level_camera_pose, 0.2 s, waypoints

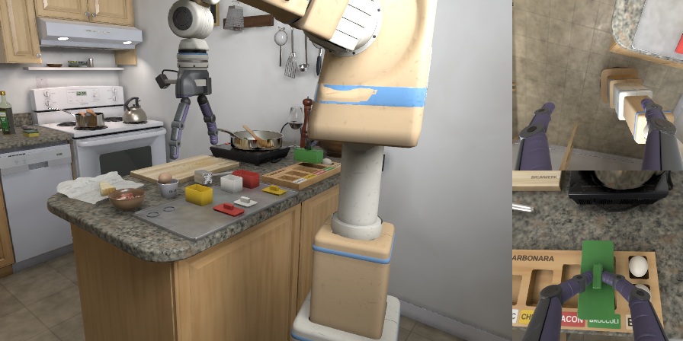R 245 346 1674, -40 88 26, 63 5 78, 7, tips 0 -13 145, 0 11 146. L -121 155 751, 0 100 0, 40 0 92, 126, tips 0 75 146, 0 -74 147. Base. Camera 1376, 0 27 96, 100 -1 0
R561587669460588526563505578007t500500500i500500500 L470539438500600500540500592126t500500500i500500500 B500500500

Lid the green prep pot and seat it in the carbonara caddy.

R567588670458589517562514577000t500524487i500464477
